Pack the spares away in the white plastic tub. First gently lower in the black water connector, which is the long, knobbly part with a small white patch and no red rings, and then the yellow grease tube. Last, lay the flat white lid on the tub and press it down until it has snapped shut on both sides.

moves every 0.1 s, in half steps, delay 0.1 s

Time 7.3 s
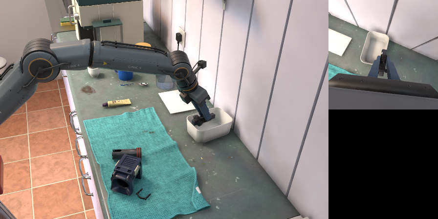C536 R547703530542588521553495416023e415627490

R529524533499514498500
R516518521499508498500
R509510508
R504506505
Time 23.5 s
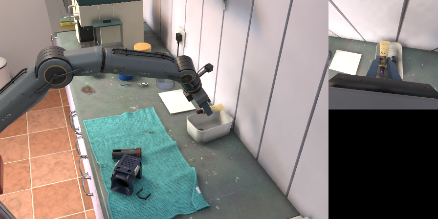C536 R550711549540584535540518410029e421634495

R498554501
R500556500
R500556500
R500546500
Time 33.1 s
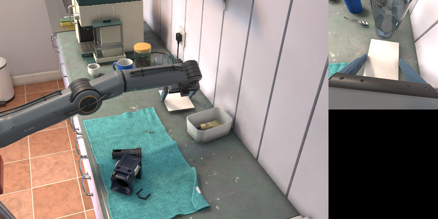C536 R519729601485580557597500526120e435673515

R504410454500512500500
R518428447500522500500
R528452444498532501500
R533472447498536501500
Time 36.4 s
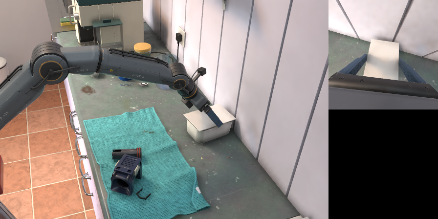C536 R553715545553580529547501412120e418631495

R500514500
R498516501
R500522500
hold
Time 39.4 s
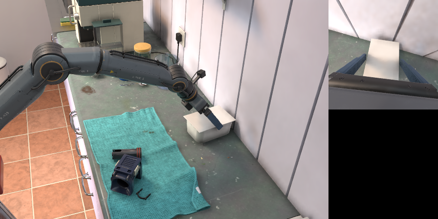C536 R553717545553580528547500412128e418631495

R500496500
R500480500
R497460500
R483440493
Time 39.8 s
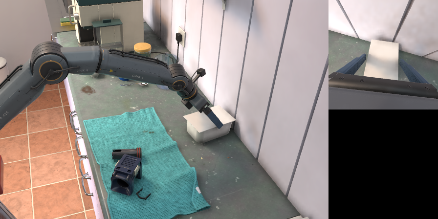C536 R553714545553580528547500412128e418631495

R465430488
R453422483
R447430482
R450440483
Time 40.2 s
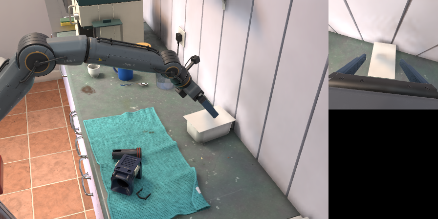C536 R545700543554579528547500412128e410623493

R458450486
R471464488
R479476492
R489486496
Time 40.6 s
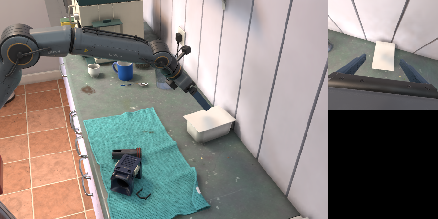C536 R537690540554579528547500412128e401615490

hold
hold
hold
hold
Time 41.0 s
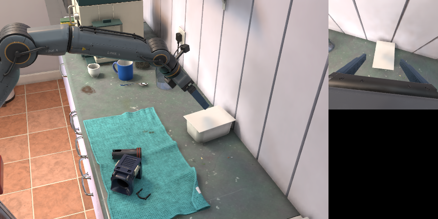C536 R536689540553580528547500412128e399614489

hold
hold
hold
hold
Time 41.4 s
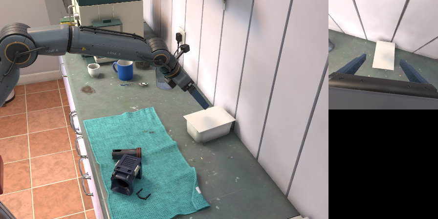C536 R536689540553580528547500412128e399614489

hold
hold
hold
hold
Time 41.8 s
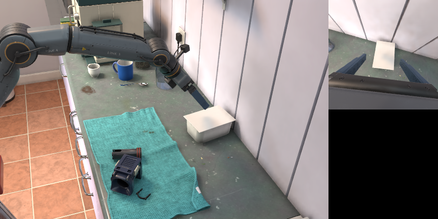C536 R536689540553580528547500412128e399614489

done
